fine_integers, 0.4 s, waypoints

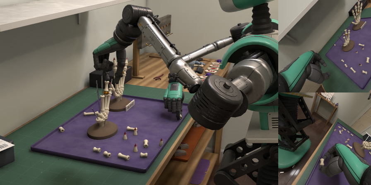R 371 -204 20, -14 -1 -99, -7 100 0, 13, tips 15 26 125, 15 64 126, 7 43 74, -10 40 66, -21 39 59. L 460 300 304, 0 -1 -100, -94 33 0, 10, tips 15 -29 125, 15 -65 126, 6 -43 74, -10 -41 66, -22 -39 60. Base. Camera -6 1385 644, 31 -90 -31, -94 -34 3
37063,-20371,2026,1022,-30029,67,1283,1495,2602,12471,1496,6432,12631,669,4339,7390,-983,4048,6574,-2095,3897,5912,45985,29973,30406,18129,-25621,74,1010,1513,-2897,12456,1528,-6472,12594,643,-4343,7426,-1028,-4052,6580,-2153,-3882,5969,0,0,0

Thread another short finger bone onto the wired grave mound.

36989,-20406,1855,1021,-30028,71,0,1609,3650,12206,1696,5532,12331,673,4352,6984,-981,4050,6169,-2000,3899,5545,45996,29968,30399,18129,-25619,71,1065,1550,-2915,12455,1514,-6452,12588,610,-4310,7361,-1036,-3985,6558,-2074,-3878,5978,9,-8,0
